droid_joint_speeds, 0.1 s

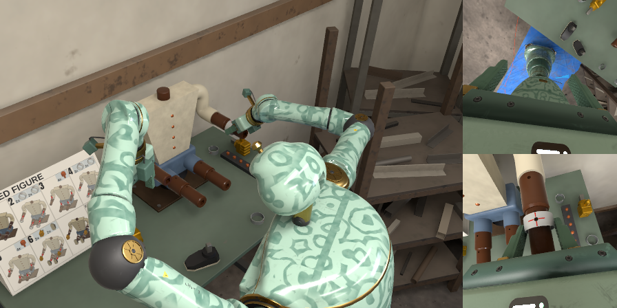R joints 107 99 -102 106 80 -60 -128, 455 -596 262, 66 -23 -72, -34 -94 0, 50. L joints 139 21 -96 83 -97 131 -162, 403 83 512, 0 0 -100, 0 -100 0, 110. Torso joints 390. Base. Camera -102 740 1268, 31 -73 -61, -91 -41 2

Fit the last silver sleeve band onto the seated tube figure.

[-0.01, -0.05, 0.00, -0.07, -0.02, 0.07, -0.02, 0.63, 0.00, 0.00, 0.00, 0.00, 0.00, 0.00, 0.00, 0.00, 0.000, 0.000, 0.000, 0.00]
